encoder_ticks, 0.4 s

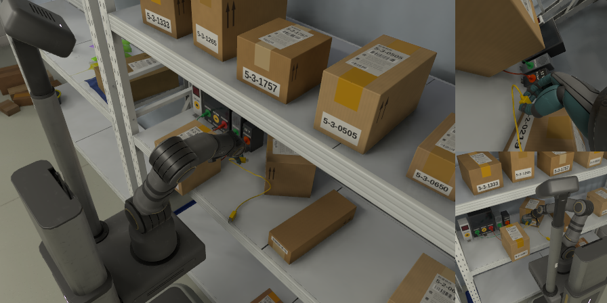R joints 89 26 95 132 -1 11 -56, 455 66 108, 26 -8 -96, 64 76 11, 12, tips 14 25 105, 20 50 106, 5 49 105. Torso joints 450. Base. Camera -236 -681 1029, 49 57 -66, 76 -65 0
3063,2341,3125,3546,2036,2178,1407,12,14,25,105,20,50,106,5,49,105,450,0,0,2048

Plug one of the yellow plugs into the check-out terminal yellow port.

2608,2462,2851,3258,1943,2397,1345,0,15,45,98,19,42,102,5,39,100,450,0,0,2048
